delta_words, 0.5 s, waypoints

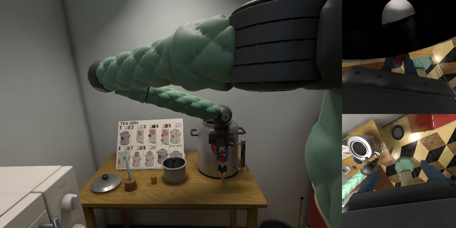R 552 -109 834, 0 100 0, 97 0 -26, 110. L 205 437 801, 0 100 0, 88 0 -47, 27. Base. Camera 595, -2 25 97, 100 8 0

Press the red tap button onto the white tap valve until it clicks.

R right 0 L down 13 close 27 B500500500
